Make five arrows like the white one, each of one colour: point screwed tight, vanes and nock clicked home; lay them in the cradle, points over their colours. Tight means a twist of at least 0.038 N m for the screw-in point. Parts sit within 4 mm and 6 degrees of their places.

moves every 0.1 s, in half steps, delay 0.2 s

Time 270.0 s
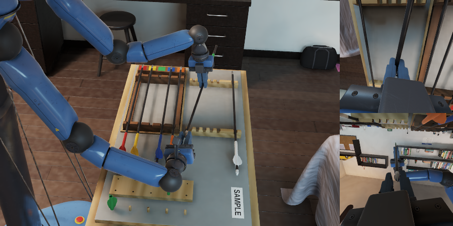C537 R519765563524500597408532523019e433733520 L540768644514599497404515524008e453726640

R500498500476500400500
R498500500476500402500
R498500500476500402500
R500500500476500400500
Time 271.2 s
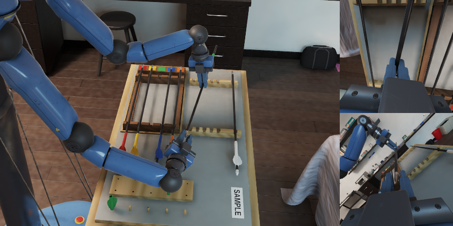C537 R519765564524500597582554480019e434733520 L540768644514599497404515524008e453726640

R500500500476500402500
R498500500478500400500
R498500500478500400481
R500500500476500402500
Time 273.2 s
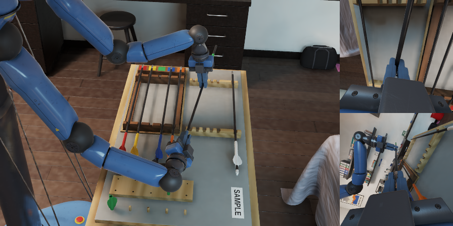C537 R519765564524500597547588488008e433733520 L540768644514599496404515524008e453726640

R500500500524500606500
R500500500524500606500
R498500498525500608500
R498500500525500608500
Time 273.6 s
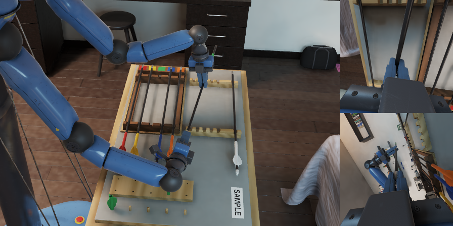C537 R519765564524500597469595508008e433733520 L540768644514599497404515524008e453726640

R500500500524500606500
R500498500524500606500
R500498500524500606500
R498500500524500606500
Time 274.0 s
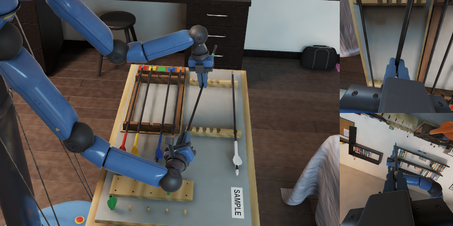C537 R519765564524500597411539522008e433733520 L540768644515599497404515524008e453726640

R498500500524500606500
R500500500524500606500
R500498498524500606500
R500498498524500606500
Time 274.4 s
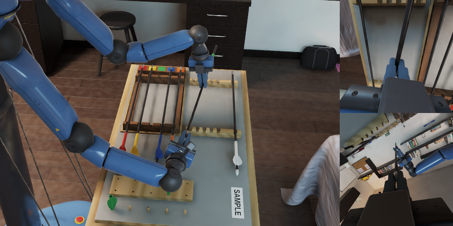C537 R519765564524500597412458522008e433733520 L540768644514599497404515524008e453726640

R498500500525500608500
R500500500525500608500
R500500500524500598511
R500498500515500561500
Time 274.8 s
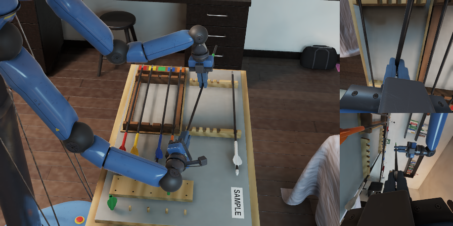C537 R519765564524500597461408510008e433733520 L540768644514599496404515524008e453726640

hold
hold
R498500500500500500500
hold
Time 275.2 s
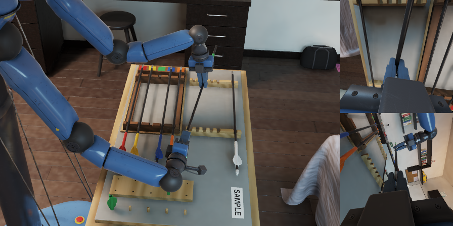C537 R519765564524500597508400498008e433733520 L540768644514599496404515524008e453726640

hold
hold
hold
hold
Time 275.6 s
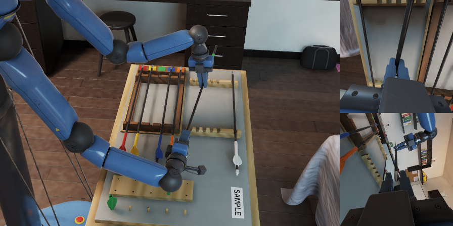C537 R519765564524500597508400498019e433733520 L540768644514599497404515524008e453726640

R500498500489500455500
R500498500479500410500
R500500500476500396500
R500500500476500394500
R498500500476500394500
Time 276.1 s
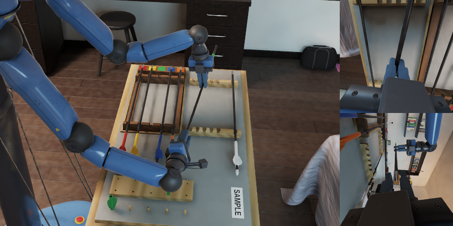C537 R519765564524500597465407508019e433733520 L540768644514599497404515524008e453726640

R498500500476500394500
R500500500476500396500
R500498500476500396500
R500498500476500394500
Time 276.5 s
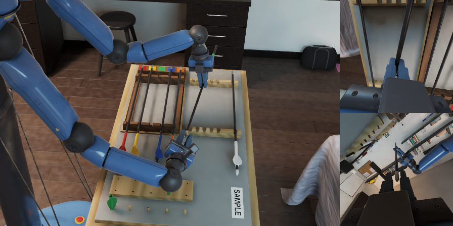C537 R519765564524500597410463522019e433733520 L540768644514599497404515524008e453726640

R498500500476500394500
R498500500476500394500
R500500500476500394500
R500498500476500394500
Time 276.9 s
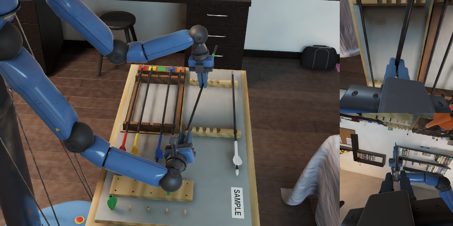C537 R519765564524500597413544521019e433733520 L540768644514599497404515524008e453726640

R500498500476500394500
R500500500476500396500
R500500500476500396500
R498500500476500394500
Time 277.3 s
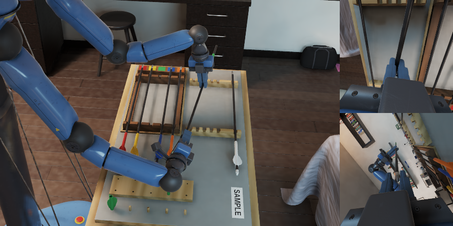C537 R519765564524500597472596507019e433733520 L540768644514599497404515524008e453726640

R498498500476500394500
R500498498476500394500
R500500498476500394500
R500500500476500394500
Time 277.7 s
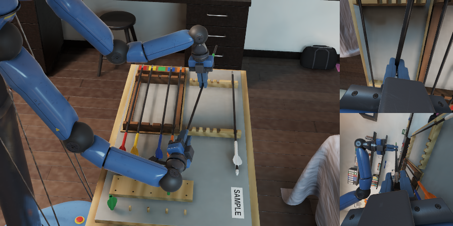C537 R519765564524500597550586488019e433733520 L540768644514599497404515524008e453726640

R500500500476500396500
R498498500476500394500
R498498500476502394500
R500500500476502394500
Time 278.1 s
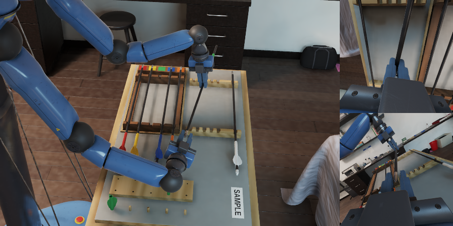C537 R519765564523500597595521477019e434732520 L540768644514599497404515524008e453726640

R500500500476500394481
R500498500476500394500
R500500500476500402500
R500500500485500439500
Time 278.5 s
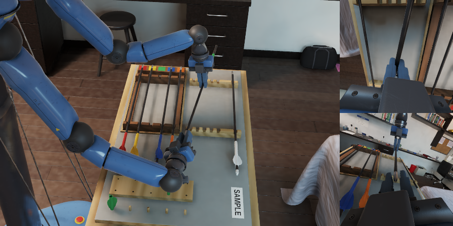C537 R519765564524500597579441481019e434733520 L540768644515599497404515524008e453726640

R500498500496500486500
R498500500511500543500
R498500500520500586500
R500498500524500602500
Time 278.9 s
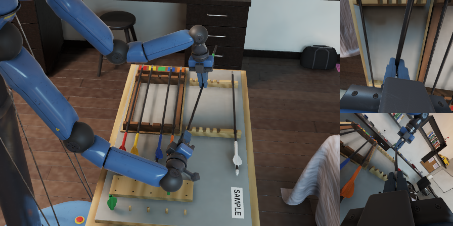C537 R519765564524500597557419486008e434733520 L540768644514599496404515524008e453726640

R500498500524500606500
R500500500524500606500
R500500500524500606500
R500500500524500606500
